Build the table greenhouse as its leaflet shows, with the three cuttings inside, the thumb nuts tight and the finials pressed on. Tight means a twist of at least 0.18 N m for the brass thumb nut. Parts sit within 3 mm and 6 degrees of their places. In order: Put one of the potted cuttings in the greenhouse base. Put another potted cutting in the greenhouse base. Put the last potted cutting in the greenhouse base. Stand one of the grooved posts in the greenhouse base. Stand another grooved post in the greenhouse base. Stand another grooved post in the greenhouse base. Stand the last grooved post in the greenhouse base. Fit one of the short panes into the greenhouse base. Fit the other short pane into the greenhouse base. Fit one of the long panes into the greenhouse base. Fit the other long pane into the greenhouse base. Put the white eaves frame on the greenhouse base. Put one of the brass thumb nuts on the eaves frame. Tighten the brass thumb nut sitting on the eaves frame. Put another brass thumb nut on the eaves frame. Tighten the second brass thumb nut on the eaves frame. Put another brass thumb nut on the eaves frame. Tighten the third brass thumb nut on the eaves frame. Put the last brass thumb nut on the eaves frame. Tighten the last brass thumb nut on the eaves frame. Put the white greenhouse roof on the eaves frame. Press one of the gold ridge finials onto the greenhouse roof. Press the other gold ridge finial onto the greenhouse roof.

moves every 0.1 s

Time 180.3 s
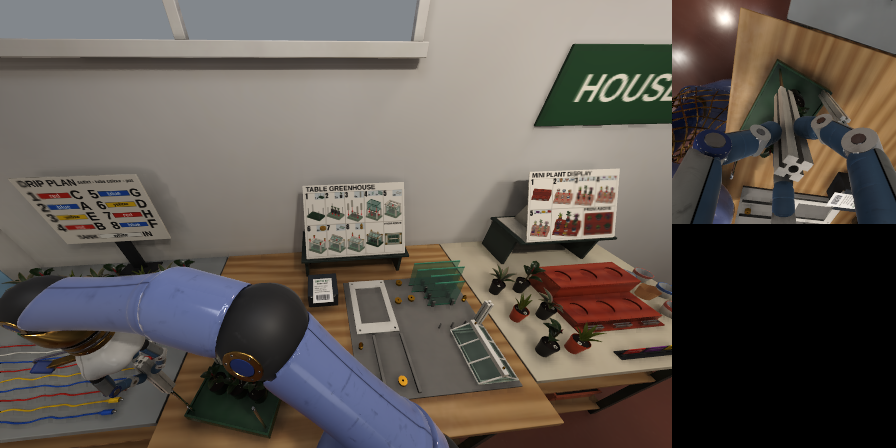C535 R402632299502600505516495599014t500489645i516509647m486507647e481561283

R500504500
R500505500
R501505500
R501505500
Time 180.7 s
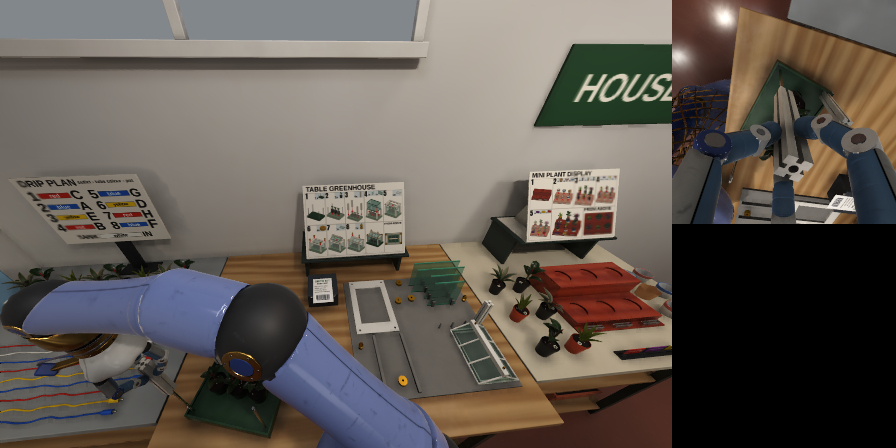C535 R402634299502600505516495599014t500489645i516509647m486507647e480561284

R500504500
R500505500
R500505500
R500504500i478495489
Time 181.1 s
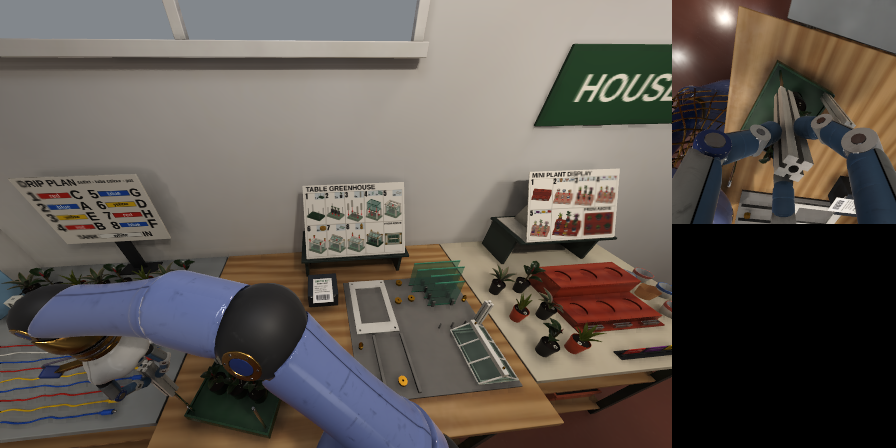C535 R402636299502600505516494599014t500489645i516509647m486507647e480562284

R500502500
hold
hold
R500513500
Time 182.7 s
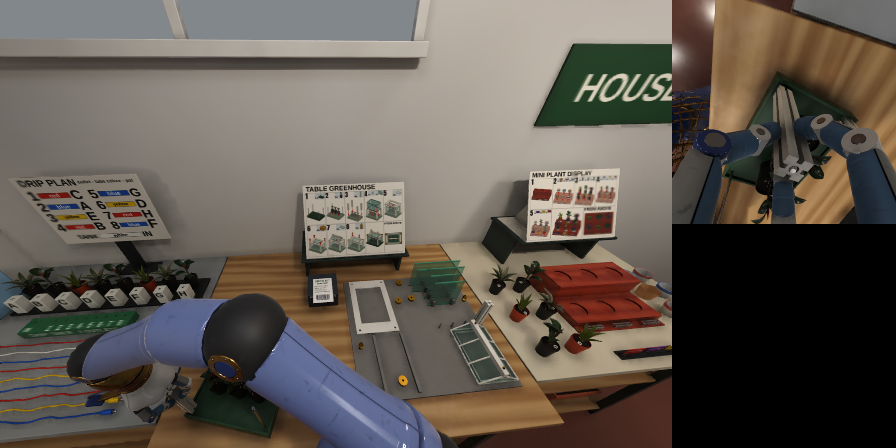C535 R402667299503600507516492598014t500489646i516509647m486507647e473570286

R501503500t500504498
R502505501
R501507501
R501509500
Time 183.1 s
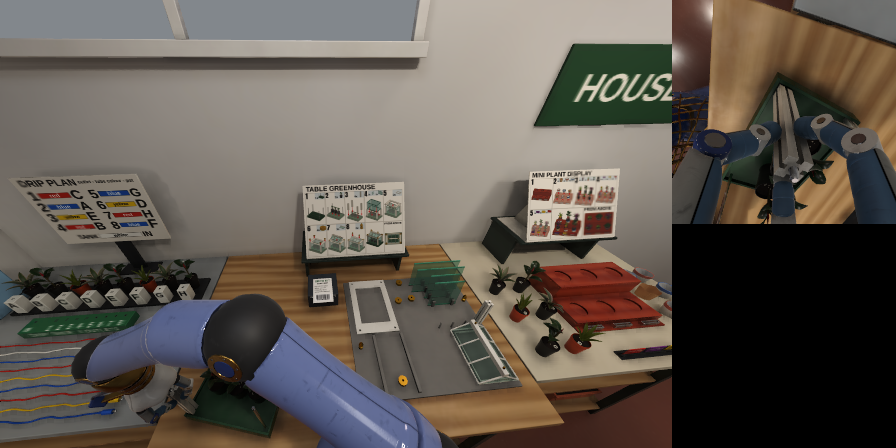C535 R402669299503600507516492598014t500489646i516509647m486507647e473570287

R500509500
R500506500
R500503500
hold
hold
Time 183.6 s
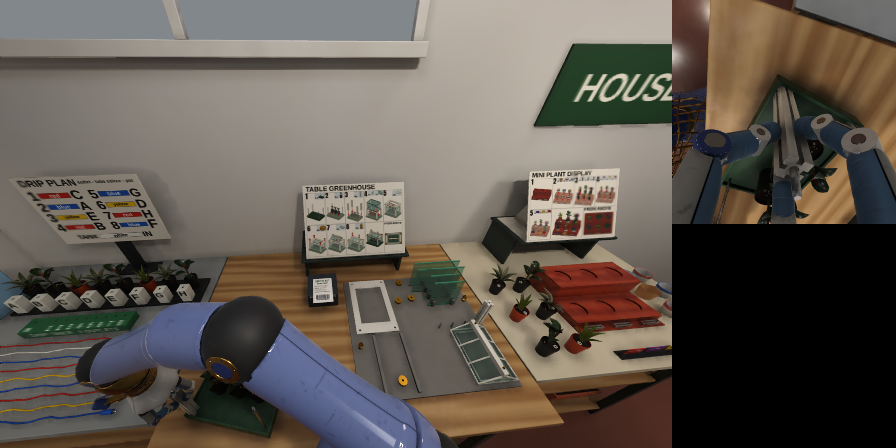C535 R402671299503600508516492598015t500489646i516509647m485507647e472571287

R500500500t500502499i489497495m511497495
R500499500t500499500i499500500m501500500
Ri501500500m499501500
R500497500t500498500i501501500m499501500
R500487500t500498500i501501500m499501500
R501474500t500497500i502502500m499502500
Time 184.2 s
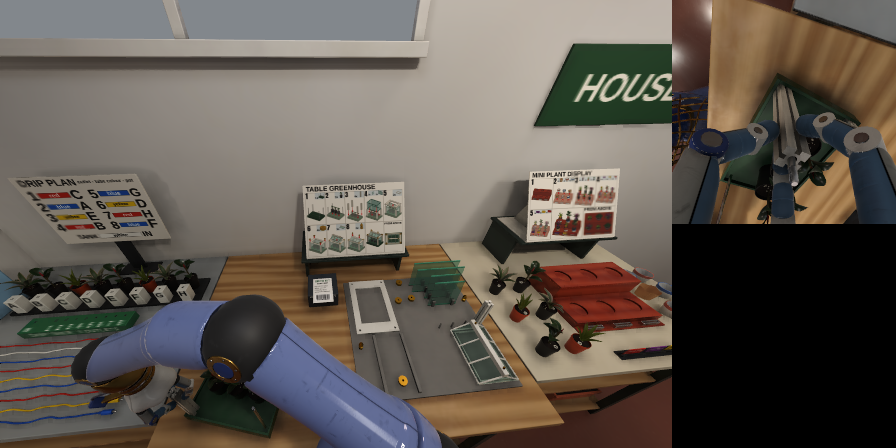C535 R402669299503600508516492598019t500487646i518510647m483508647e473571286

R507462501t500490500i507505499m493505499
R515456504500499500500t500488500i508505499m493505499
R530465509t500490501i506504500
R543480512499499499500i501501500
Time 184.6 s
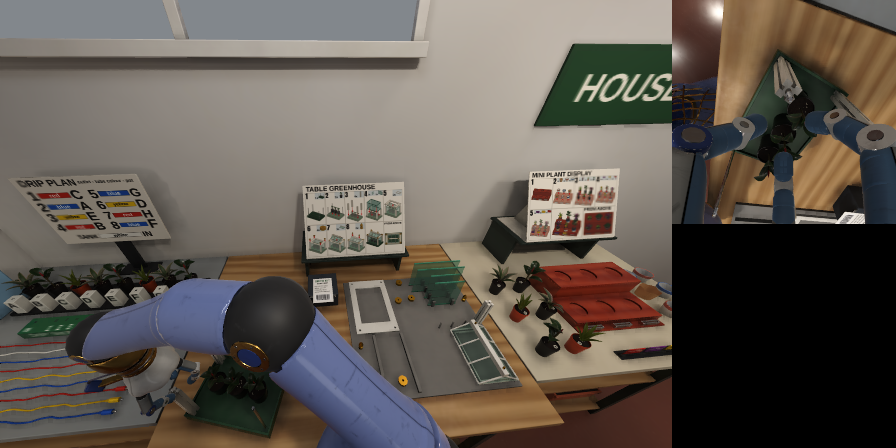C535 R411652301502600508515492599038t500475646i525515646m477513646e482560285

R550491515499498499500i498499500m499501500
R552497515t500499500i498499500
R553500515499499499500
R553500515499499499500
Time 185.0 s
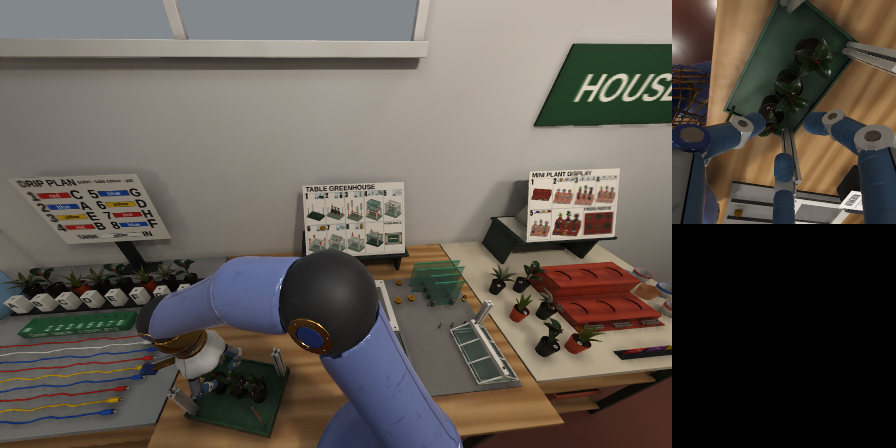C535 R433651308502600507513493599038t500473646i524514646m476514646e499549284

R553500515499498499500
R553500515
R553500515499499499500
R553500516499498499500
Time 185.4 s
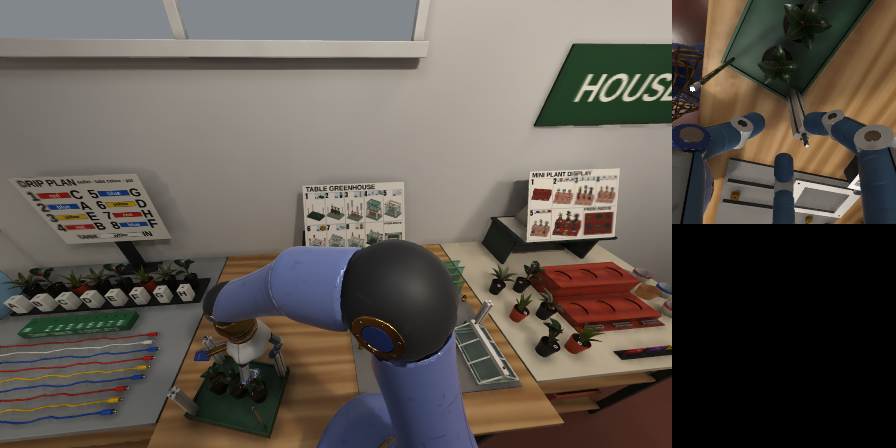C535 R456651314502600506511494599038t500473646i524514647m476514646e513543280

R553500516
R553500515500499499500
R552500515500499499500
R553500515499498499500
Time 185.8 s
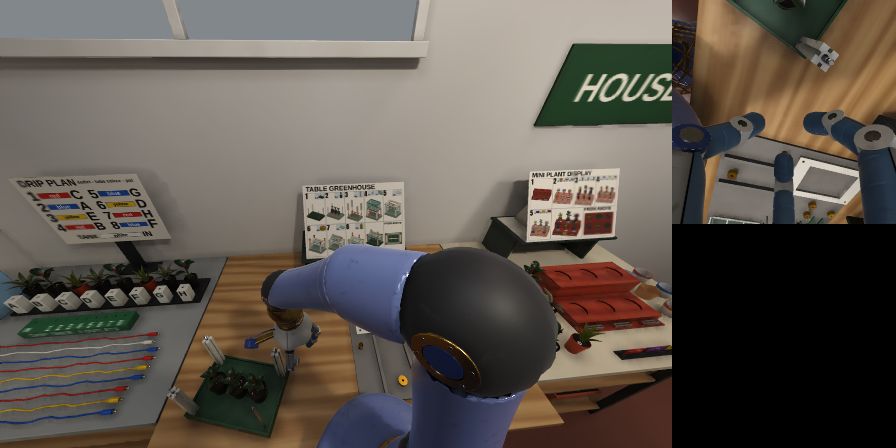C535 R479651321501600505508495600038t500473646i524514647m476514646e524539274

R553500516
R553500515499499499500
R553500515499498499500
R553500515
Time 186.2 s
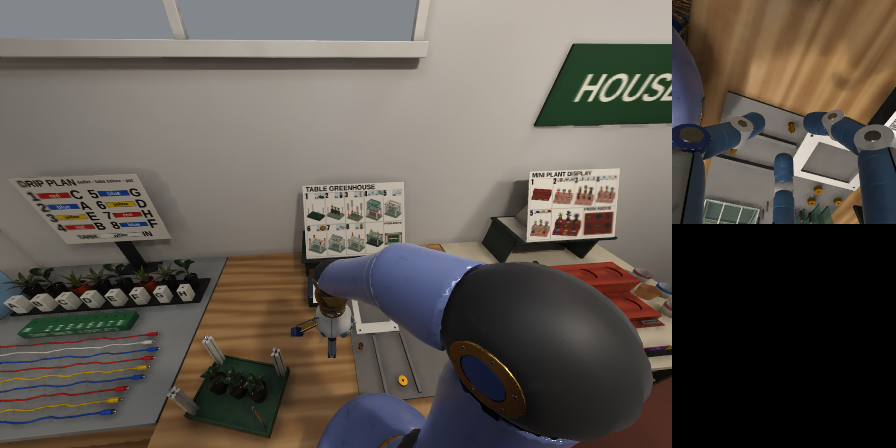C535 R501651327501600504506496600038t500473646i524514647m476514646e531538269

R553499516500499499500
R553500516500499499500
R553500516500498499500
R553500516
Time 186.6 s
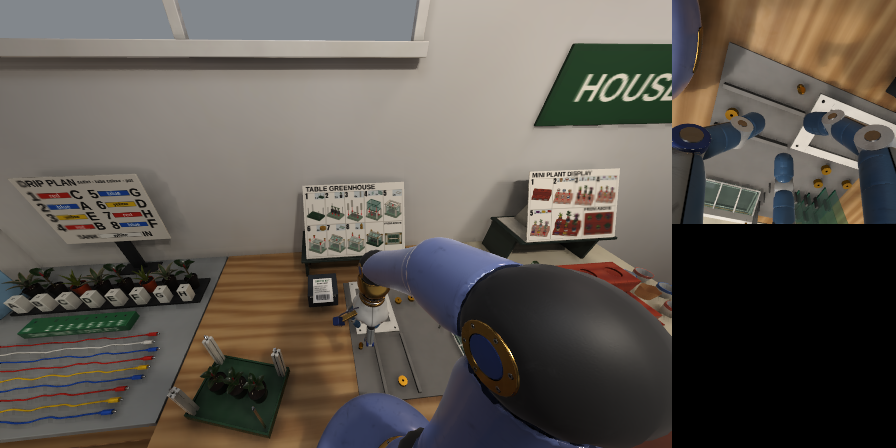C535 R524651334500600503503497600038t500473646i524514647m476514646e534538268

R553500516499499499500
R554500515499499499500
R554500516500498499500
R553500515
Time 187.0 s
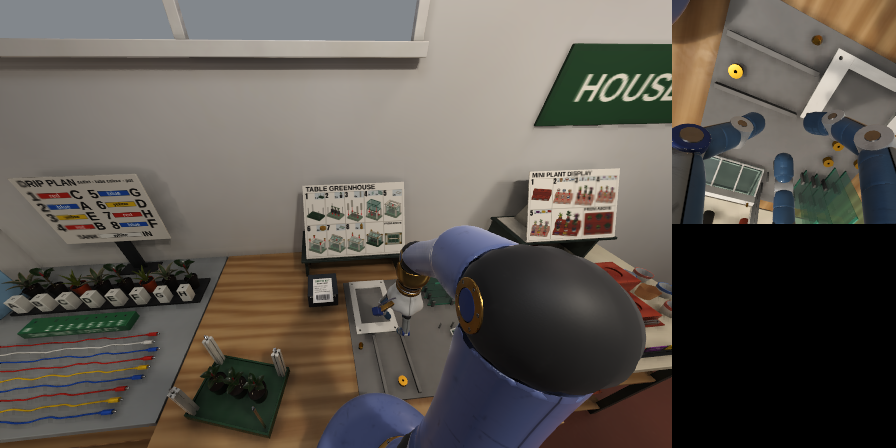C535 R547651340500600503501497600038t500473646i524514647m476514646e536538274

R553500516500499498500
R553500516499498498500
R554500516499498499500
R554500516
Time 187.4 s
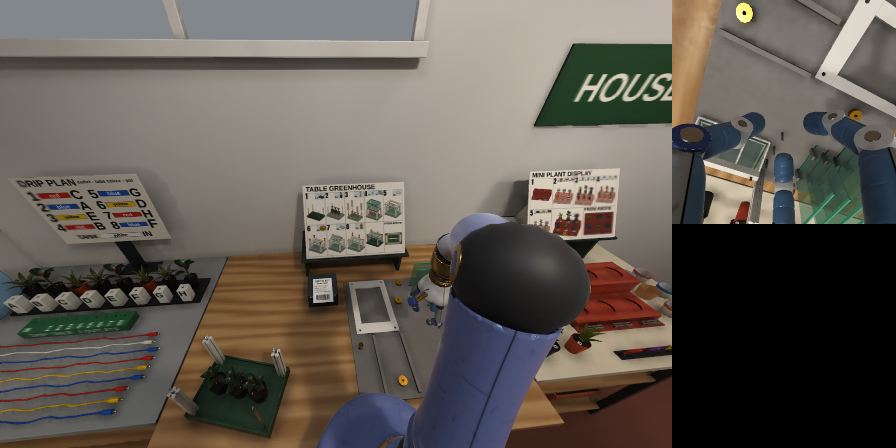C535 R569651347500600501499499600038t500473646i524514647m476514646e539541284

R554500515500499499500
R553500515500498499500
R553500516500498499500
R553500516
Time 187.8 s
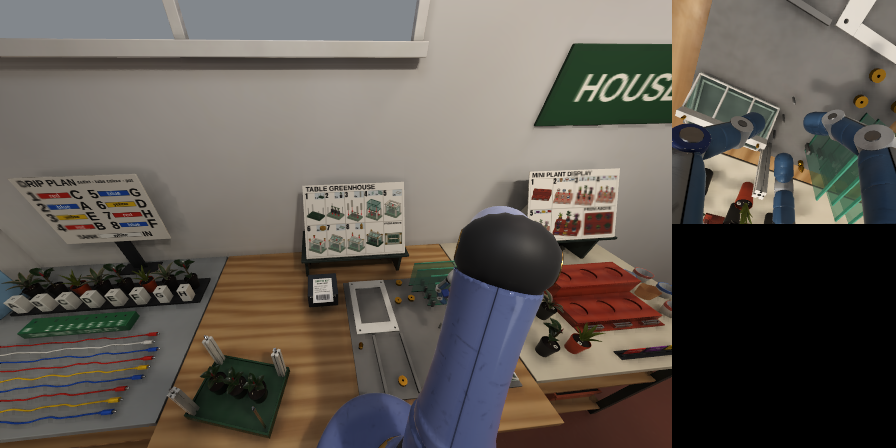C535 R592651353500600501496499600038t500473646i524514647m476514646e547546296

R553500515500499499500
R553500515500498499500
R553501515
R552502515500499500500
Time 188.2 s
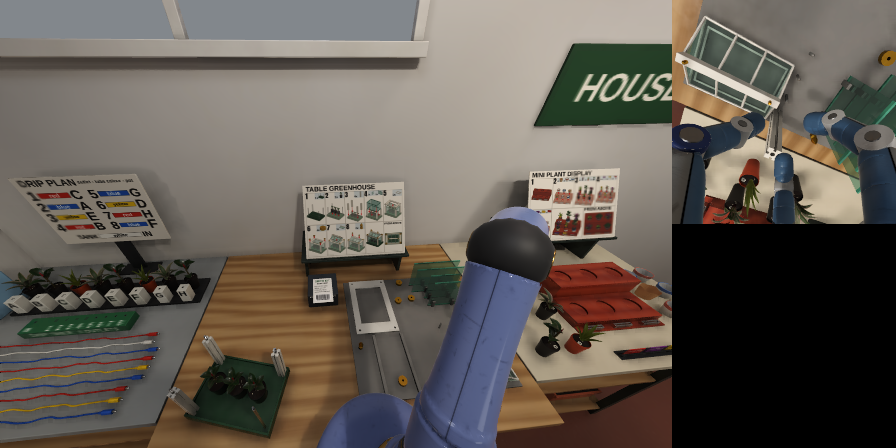C535 R615651360500600500495500600038t500473646i524514647m476514646e559555307

R548506514500499500500
R542512512500499499500
R526517508500499499500
R511518504
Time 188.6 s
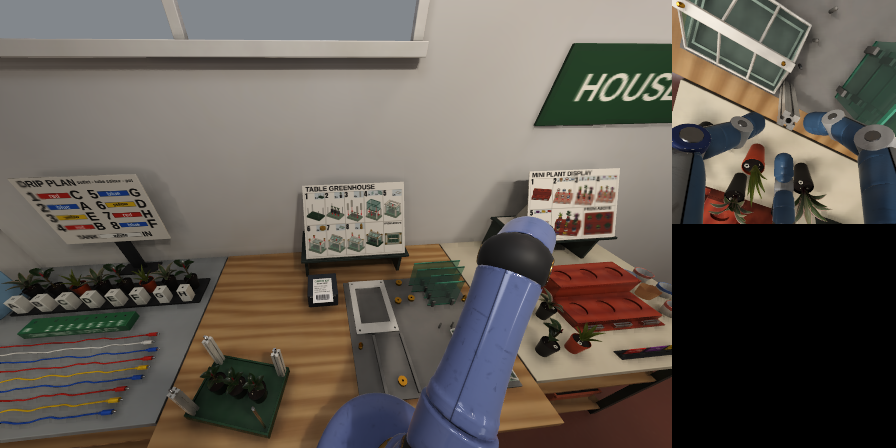C535 R629656364499600499493501600038t500473646i524514647m476514646e571567314

R503512502
hold
hold
hold
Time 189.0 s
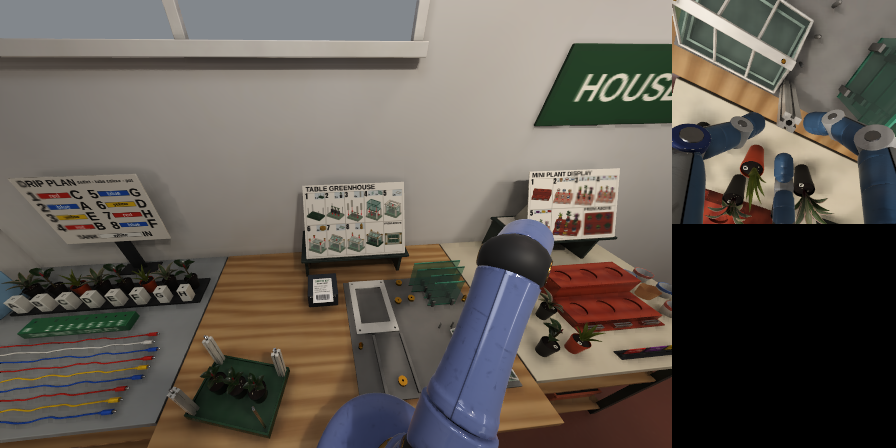C535 R630658364500600500493500600038t500473646i524514647m476514646e572568315

hold
R499511501500499500500
R499522502
R500527503500499500500
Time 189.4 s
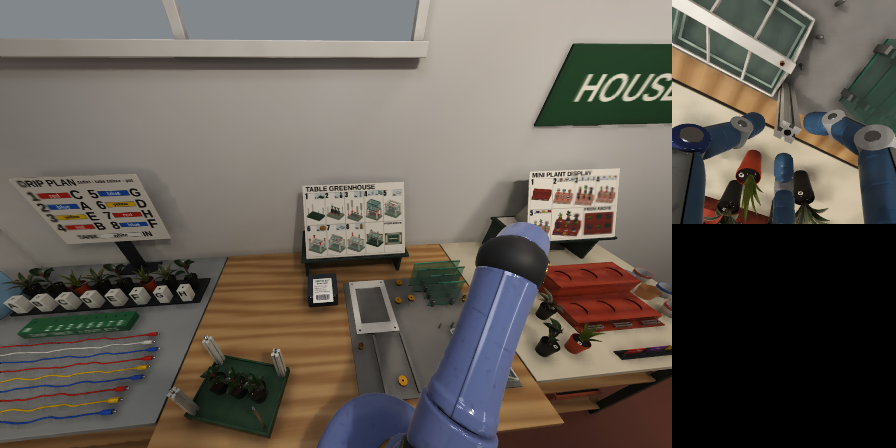C535 R630664365500600499492501600038t500473646i524514647m476514646e573570316

R500528502
R499524501
R500519500
R500510500
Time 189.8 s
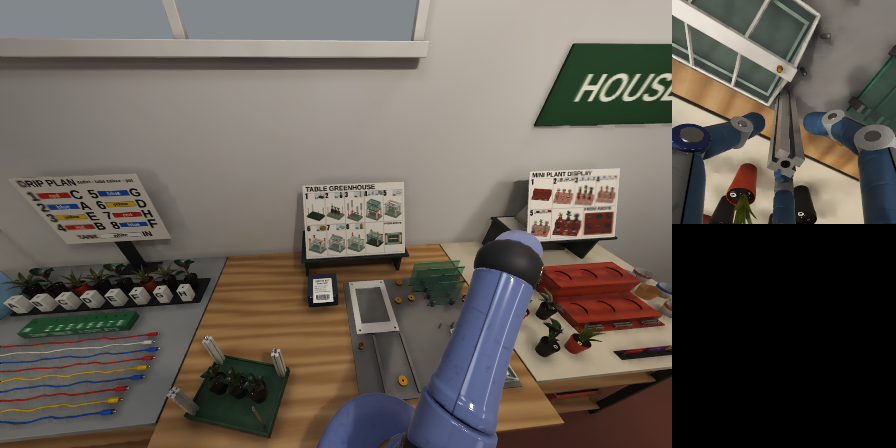C535 R630674365500600499492501600038t500473646i524514647m476514646e575574318

hold
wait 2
Rt500502500i498499500m502499500
Rt500505500i496497500m504498500
hold
